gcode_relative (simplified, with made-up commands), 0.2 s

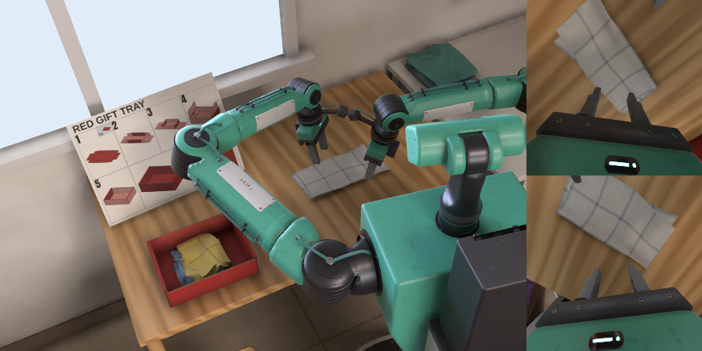R 484 9 838, 10 14 -98, 79 -61 -1, 50. L 582 132 838, -10 -14 -98, -81 59 0, 50. Base. Camera -599 426 2040, 69 -7 -72, -20 -97 -9

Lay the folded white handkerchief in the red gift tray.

T1 G91 G1 X2.6 Y11.4 Z-1.9 A0.9 B-0.9 C-7.5 S50.1
T2 G91 G1 X11.3 Y-10.6 Z-1.0 A-1.1 B0.8 C-8.0 S49.9
